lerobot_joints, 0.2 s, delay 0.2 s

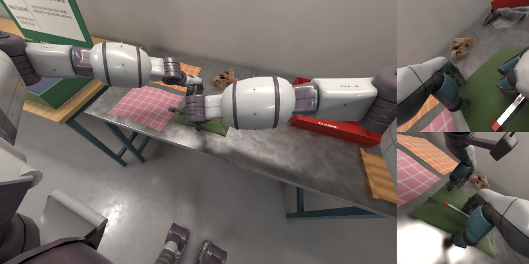R joints 111 10 -111 111 38 -81 108, 593 188 24, 2 1 -100, 99 10 3, 78, tips 22 10 153, 30 108 155, 6 110 155. L joints 104 63 -100 109 46 -44 53, 727 287 21, 2 -1 -100, -98 21 -2, 45, tips 21 -25 153, 30 -91 155, 6 -91 154. Torso joints 442. Base. Head 24 57. Camera 196 28 583, 49 22 -84, 41 -91 0
{"right_j1.pos": 111.3, "right_j2.pos": 9.8, "right_j3.pos": -110.5, "right_j4.pos": 111.0, "right_j5.pos": 38.1, "right_j6.pos": -81.0, "right_j7.pos": 108.1, "right_grip.pos": 66, "right_thumb_x.pos": 21.5, "right_thumb_y.pos": 10.3, "right_thumb_z.pos": 153.4, "right_index_x.pos": 29.6, "right_index_y.pos": 107.6, "right_index_z.pos": 154.7, "right_middle_x.pos": 5.9, "right_middle_y.pos": 110.0, "right_middle_z.pos": 154.5, "left_j1.pos": 104.1, "left_j2.pos": 63.3, "left_j3.pos": -99.7, "left_j4.pos": 109.0, "left_j5.pos": 46.1, "left_j6.pos": -43.9, "left_j7.pos": 53.4, "left_grip.pos": 38, "left_thumb_x.pos": 20.6, "left_thumb_y.pos": -25.1, "left_thumb_z.pos": 153.2, "left_index_x.pos": 29.7, "left_index_y.pos": -90.9, "left_index_z.pos": 154.6, "left_middle_x.pos": 5.8, "left_middle_y.pos": -90.8, "left_middle_z.pos": 154.4, "t1.pos": 442.0, "forward.pos": 0.0, "left.pos": 0.0, "turn_left.pos": 0.0, "pan.pos": 24.1, "tilt.pos": 57.4}

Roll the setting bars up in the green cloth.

{"right_j1.pos": 111.3, "right_j2.pos": 9.8, "right_j3.pos": -110.5, "right_j4.pos": 111.1, "right_j5.pos": 38.2, "right_j6.pos": -81.1, "right_j7.pos": 108.1, "right_grip.pos": 64, "right_thumb_x.pos": 21.6, "right_thumb_y.pos": 12.9, "right_thumb_z.pos": 153.4, "right_index_x.pos": 29.5, "right_index_y.pos": 105.9, "right_index_z.pos": 154.7, "right_middle_x.pos": 5.8, "right_middle_y.pos": 107.8, "right_middle_z.pos": 154.5, "left_j1.pos": 103.5, "left_j2.pos": 63.3, "left_j3.pos": -99.6, "left_j4.pos": 108.9, "left_j5.pos": 44.9, "left_j6.pos": -43.3, "left_j7.pos": 54.2, "left_grip.pos": 38, "left_thumb_x.pos": 23.1, "left_thumb_y.pos": -26.0, "left_thumb_z.pos": 153.3, "left_index_x.pos": 29.7, "left_index_y.pos": -91.1, "left_index_z.pos": 154.7, "left_middle_x.pos": 5.8, "left_middle_y.pos": -90.8, "left_middle_z.pos": 154.9, "t1.pos": 441.7, "forward.pos": 0.0, "left.pos": 0.0, "turn_left.pos": 0.0, "pan.pos": 24.0, "tilt.pos": 57.3}
